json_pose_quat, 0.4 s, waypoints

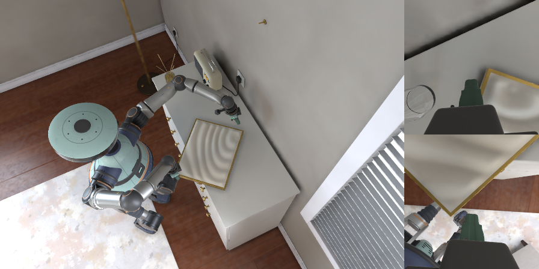R 335 43 63, 4 6 -100, 69 -73 -1, 0. L 543 474 64, 24 12 -96, 44 -90 0, 0. Camera 785 -462 1710, -22 42 -88, 94 35 -7
{"right": {"position": [0.335, 0.043, 0.063], "rotation": [0.019, -0.929, -0.369, -0.031], "gripper": 0.000}, "left": {"position": [0.543, 0.474, 0.064], "rotation": [0.030, -0.966, -0.221, -0.133], "gripper": 0.000}}

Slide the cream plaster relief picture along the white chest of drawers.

{"right": {"position": [0.333, 0.045, 0.046], "rotation": [0.019, -0.927, -0.373, -0.032], "gripper": 0.001}, "left": {"position": [0.542, 0.473, 0.047], "rotation": [0.030, -0.965, -0.226, -0.133], "gripper": 0.001}}
